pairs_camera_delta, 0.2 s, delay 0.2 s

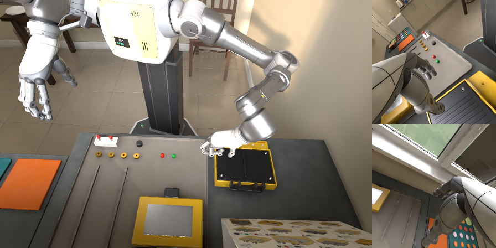R -318 -66 567, 0 64 77, -30 74 -61, 104, tips 9 -10 133, 25 112 135, 7 113 135, -11 113 131. L 125 105 838, 3 62 78, 98 12 -13, 68, tips 12 -9 134, 26 -93 135, 7 -93 135, -11 -44 71. Base. Camera 836, 0 -64 -77

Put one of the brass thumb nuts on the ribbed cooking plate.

R: position x=+0 y=+0 z=+0 rotation rx=+0.0 ry=+0.0 rz=-0.1 | L: position x=-104 y=-11 z=+10 rotation rx=+0.1 ry=+4.6 rz=+7.0 grip=-32 thumb thumb_x=+3 thumb_y=-16 thumb_z=+0 index index_x=+0 index_y=+18 index_z=+0 middle middle_x=+0 middle_y=+18 middle_z=+0 ring ring_x=+0 ring_y=+0 ring_z=+0 | base forward=+0 left=+0 turn_left=+0.0
